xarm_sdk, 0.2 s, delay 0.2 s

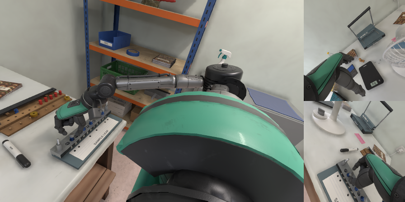R 418 -345 819, 3 1 -100, 89 46 4, 14, tips 15 26 124, 15 65 125, 7 45 66, -10 41 59, -21 40 53. L 516 242 1132, 0 0 -100, -100 0 0, 96, tips 15 12 123, 21 -106 124, 4 -106 125, -13 -107 122, -28 -104 102. Base. Head -72 30. Camera 127 -86 1228, 15 -82 -55, -93 -31 21
right.set_servo_cartesian([417.6, -344.6, 819.3, 177.9, 0.2, 117.3])
right.set_gripper_position(125)
right.move_thumb(14.9, 26.0, 124.5)
right.move_index(15.3, 65.4, 125.2)
right.move_middle(6.6, 44.8, 65.9)
right.move_ring(-10.0, 40.8, 59.2)
right.move_little(-21.4, 40.0, 53.1)
left.set_servo_cartesian([515.7, 241.7, 1132.1, -179.8, 0.0, -90.0])
left.set_gripper_position(850)
left.move_thumb(15.1, 12.0, 123.1)
left.move_index(21.1, -105.7, 124.2)
left.move_middle(4.0, -106.2, 125.3)
left.move_ring(-12.5, -106.9, 121.5)
left.move_little(-28.1, -104.4, 102.2)
base.move(0.0, 0.0, 0.0)
head.move(-71.9, 30.0)

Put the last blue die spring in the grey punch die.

right.set_servo_cartesian([444.3, -345.7, 841.4, 177.9, 0.1, 105.5])
right.set_gripper_position(128)
right.move_thumb(14.9, 26.2, 124.4)
right.move_index(15.0, 67.6, 125.1)
right.move_middle(6.6, 43.0, 72.7)
right.move_ring(-10.0, 40.2, 63.5)
right.move_little(-20.8, 39.1, 58.9)
left.set_servo_cartesian([515.7, 241.8, 1132.1, -179.8, 0.0, -90.0])
